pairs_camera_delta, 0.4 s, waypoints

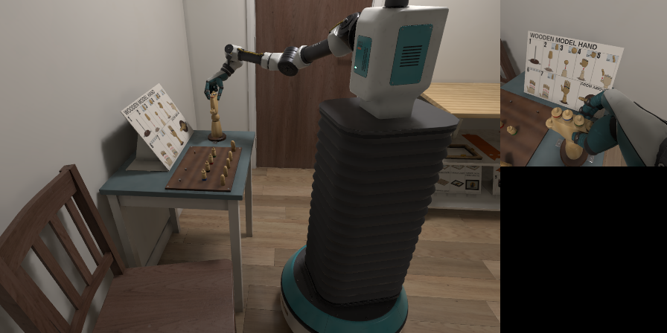R -177 -336 1470, 1 100 -3, -100 1 7, 19, tips 17 27 124, 24 60 125, 8 60 126, -10 43 56, -22 42 51. Base. Camera 1366, -2 -87 -50

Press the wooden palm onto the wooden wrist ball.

position x=+0 y=-4 z=-1 rotation rx=+0.2 ry=-0.2 rz=+0.4 grip=+1 thumb thumb_x=+0 thumb_y=-2 thumb_z=+0 index index_x=+0 index_y=+2 index_z=+0 middle middle_x=+0 middle_y=+2 middle_z=+0 ring ring_x=+0 ring_y=-1 ring_z=+0 little little_x=+1 little_y=-1 little_z=+0 | base forward=+0 left=+0 turn_left=-0.1
